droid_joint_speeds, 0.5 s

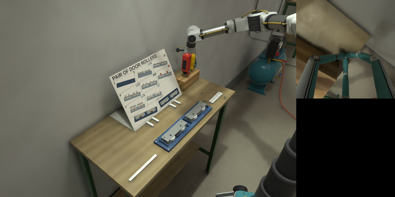R joints 54 67 -71 68 83 -68 112, 520 -653 12, 5 0 -100, -38 -92 -1, 3, tips 0 -6 200, 6 4 199, -8 5 199. Torso joints 482. Base. Camera 490 732 801, 17 -78 -60, -98 -21 -1

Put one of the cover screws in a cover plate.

[0.00, 0.00, -0.01, 0.00, 0.01, 0.01, 0.00, 1.00, 0.000, 0.000, 0.000, 0.000, 0.000, 0.000, 0.002, 0.000, 0.000, 0.000, 0.000, 0.000, 0.000]
